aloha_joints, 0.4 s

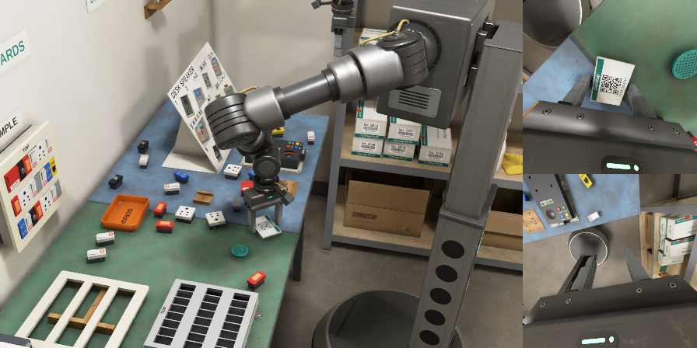R joints 118 39 -115 135 -70 10 -12, 400 -254 325, 0 0 -100, 27 -96 0, 52. L joints 72 43 -122 111 -51 -27 -62, 360 304 19, 0 0 -100, 56 83 0, 68. Torso joints 883. Base. Camera -215 1427 1045, 38 -73 -56, -88 -47 2
[1.251, 0.752, -2.135, 1.941, -0.887, -0.479, -1.079, 0.62, 2.051, 0.678, -2.003, 2.353, -1.229, 0.178, -0.217, 0.47, 0.883, 0.000, 0.000, 0.000]

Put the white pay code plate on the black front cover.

[1.263, 0.756, -2.132, 1.956, -0.901, -0.476, -1.067, 0.42, 2.051, 0.678, -2.003, 2.353, -1.229, 0.178, -0.217, 0.47, 0.883, 0.000, 0.000, 0.000]
